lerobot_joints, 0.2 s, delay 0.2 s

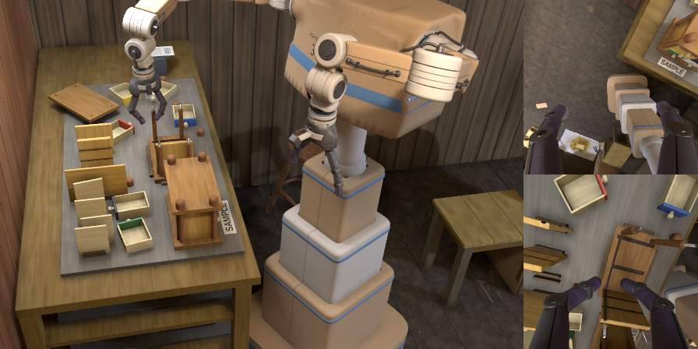R joints 96 51 -114 80 -74 8 -45, 400 -438 167, -5 0 -100, -96 27 5, 26, tips 0 -22 146, 0 21 146. L joints 115 26 -100 110 -84 21 -97, 360 195 322, 0 0 -100, 0 -100 0, 126, tips 0 75 146, 0 -74 147. Torso joints 650. Base. Camera 1243 956 1205, -54 -58 -61, -75 66 4
{"right_j1.pos": 96.1, "right_j2.pos": 50.9, "right_j3.pos": -113.9, "right_j4.pos": 80.4, "right_j5.pos": -73.9, "right_j6.pos": 8.0, "right_j7.pos": -45.0, "right_grip.pos": 21, "right_thumb_x.pos": 0.0, "right_thumb_y.pos": -21.8, "right_thumb_z.pos": 145.9, "right_index_x.pos": 0.0, "right_index_y.pos": 21.3, "right_index_z.pos": 146.0, "left_j1.pos": 114.9, "left_j2.pos": 26.4, "left_j3.pos": -99.8, "left_j4.pos": 109.9, "left_j5.pos": -83.8, "left_j6.pos": 21.2, "left_j7.pos": -97.2, "left_grip.pos": 100, "left_thumb_x.pos": 0.0, "left_thumb_y.pos": 74.6, "left_thumb_z.pos": 146.0, "left_index_x.pos": 0.0, "left_index_y.pos": -74.1, "left_index_z.pos": 146.5, "t1.pos": 650.3, "forward.pos": 0.0, "left.pos": 0.0, "turn_left.pos": 0.0}

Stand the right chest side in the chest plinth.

{"right_j1.pos": 94.1, "right_j2.pos": 52.8, "right_j3.pos": -112.7, "right_j4.pos": 71.9, "right_j5.pos": -69.5, "right_j6.pos": 4.2, "right_j7.pos": -15.3, "right_grip.pos": 21, "right_thumb_x.pos": 0.0, "right_thumb_y.pos": -22.5, "right_thumb_z.pos": 145.9, "right_index_x.pos": 0.0, "right_index_y.pos": 21.7, "right_index_z.pos": 146.0, "left_j1.pos": 115.4, "left_j2.pos": 26.3, "left_j3.pos": -99.6, "left_j4.pos": 109.7, "left_j5.pos": -84.1, "left_j6.pos": 21.7, "left_j7.pos": -97.4, "left_grip.pos": 100, "left_thumb_x.pos": 0.0, "left_thumb_y.pos": 74.6, "left_thumb_z.pos": 146.0, "left_index_x.pos": 0.0, "left_index_y.pos": -74.1, "left_index_z.pos": 146.5, "t1.pos": 647.0, "forward.pos": 0.0, "left.pos": 0.0, "turn_left.pos": 0.0}
